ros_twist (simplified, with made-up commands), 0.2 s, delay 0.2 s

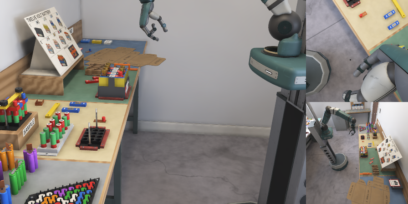R 473 -243 1150, -72 6 -70, 70 7 -71, 20, tips 15 22 124, 15 72 126, 6 43 74. Base. Camera 797 1187 1431, -19 -91 -37, -98 19 4

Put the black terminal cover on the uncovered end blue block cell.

twist: {linear: {x: 0.000, y: 0.000, z: 0.000}, angular: {x: 0.00, y: 0.00, z: 0.00}}
gripper: {position: 0.020}
thumb: {thumb_x: 0.000, thumb_y: 0.000, thumb_z: 0.000}
index: {index_x: 0.000, index_y: 0.000, index_z: 0.000}
middle: {middle_x: 0.000, middle_y: 0.000, middle_z: 0.000}
cmd_vel: {linear: {x: -0.088, y: 0.000}, angular: {z: 0.01}}
